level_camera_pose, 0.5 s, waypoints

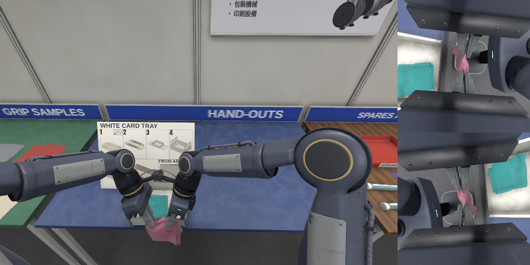R -89 575 293, -35 90 -27, 2 29 96, 3. L -148 575 293, 33 90 -29, -1 -30 -95, 3. Base. Camera 1511, 0 61 80, 100 0 0
R478644323465590473502529596003 L463644323533590471499470405003 B500500500

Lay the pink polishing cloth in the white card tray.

R477665350461587471513536592001 L462665351529588462488464408001
